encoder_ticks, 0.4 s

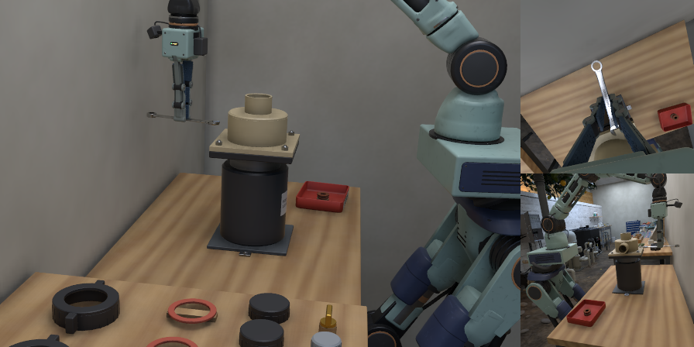R joints 11 43 -3 69 2 67 4, 624 -136 264, 0 0 -100, -32 -95 0, 13. Torso joints 354. Camera 507 1360 571, -4 -96 -28, -100 3 4
2174,2541,2012,2836,2074,2813,2097,13,354

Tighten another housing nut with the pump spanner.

2201,2534,1992,2863,2088,2795,2128,0,354
